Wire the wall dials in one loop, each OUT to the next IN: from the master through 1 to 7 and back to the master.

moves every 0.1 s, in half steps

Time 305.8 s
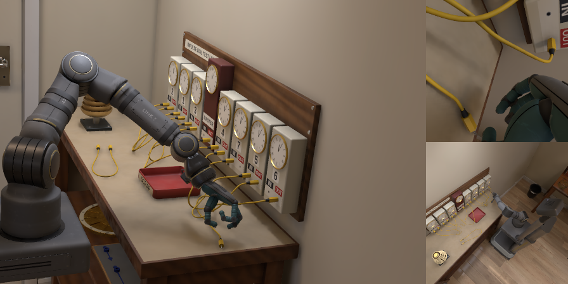C519 R522680609500587450600500500013t515522590i514557592m505536562e428602642

R505542485482492501500
R505552485480492500500
R504548491486494499500
R503538494
R500530498t500503500i500497500
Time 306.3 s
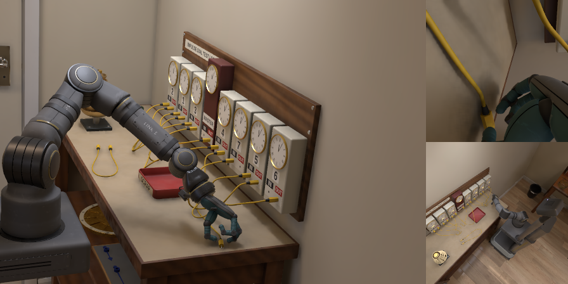C519 R523689607503581441600500505013t515522590i514557592m505536562e430610646

R500520498t500505500i501495500
R500512498i501495500
R500512500
Ri501495500
hold
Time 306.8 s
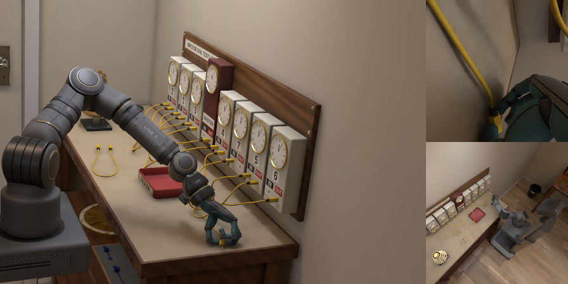C519 R524691606503581441600499505007t514526590i514555591m505536562e431612647

Rt501502500
Ri501495500
hold
Rt500502500i500497500
Ri500500501
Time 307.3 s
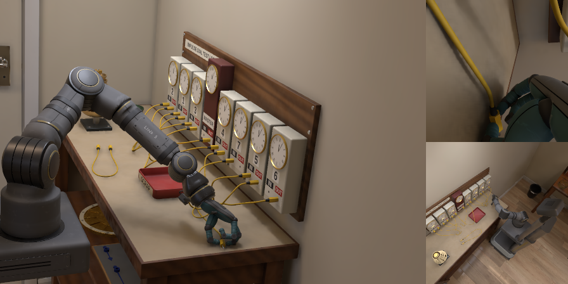C519 R524691606504581442600499505005t514528590i515554591m505536562e431612647

hold
hold
R498510500t501502501i500500501
hold
hold
hold
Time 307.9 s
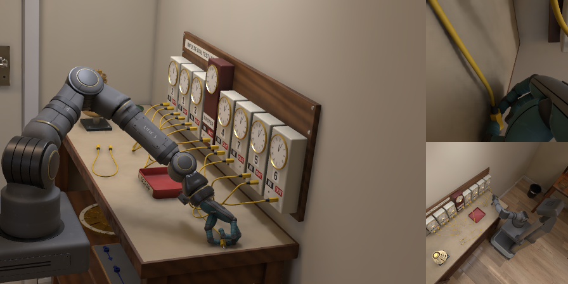C519 R523691606503581441600499505003t514530590i514556591m505536562e431612647

Rt501501500
R500508500t501497500
Rt502506497i502491497m500500499
Rt503514491i503484491m500500497
Rt504520487i505479487
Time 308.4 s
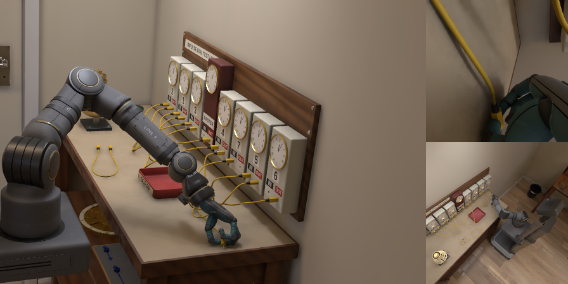C519 R523691607503581441600499505000t515532588i515553590m505536560e431612647

Ri504482489m500500497
Ri504481489m500500497
R500504500t503519488
R500492500m500500497
R498476500
R496448501t503520486i504479487m500500497
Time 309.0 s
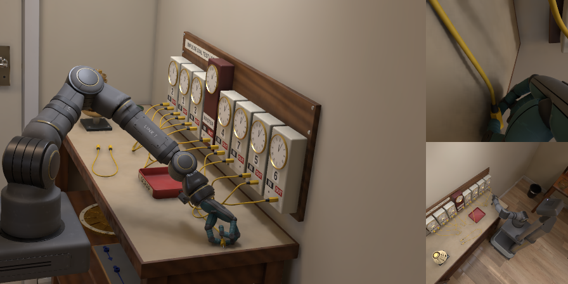C519 R523691607503581441600500505000t515532589i515552591m505536556e430611647

R491428503501496504500t503517489i504482490
R489428506511478520500t502513492i502486492m500500498
R487440504523458541500t502510494i502489494m500501498e526362368
R491448506528440558500t501509495i500491495e550360324
R494448509527430566500t502510494i497490493e558398324
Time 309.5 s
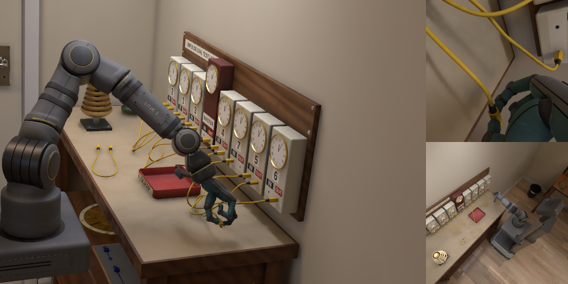C519 R520678608497586449595518525000t514532590i517552592m505537553e432590629

R501442516521422563500t503513492i501487492m500501500e553446363
R504440523514420557500t503516490i503485490
R508448532506418548500t503518488i504483489
R510456536500418535500t502520486i504481487
R515464539501418518500t503521485i504480486
